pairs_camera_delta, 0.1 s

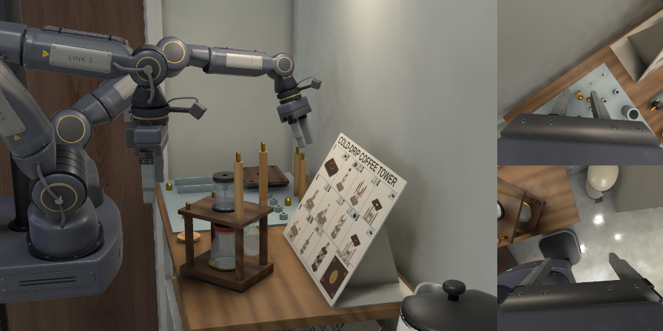R -175 37 1353, 1 96 29, -1 29 -96, 110. L 160 -68 2063, 33 94 9, -48 25 -84, 39. Base. Camera 712, -1 -96 -28

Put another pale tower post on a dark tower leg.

R: position x=+0 y=+0 z=+0 | L: position x=-1 y=+10 z=+2
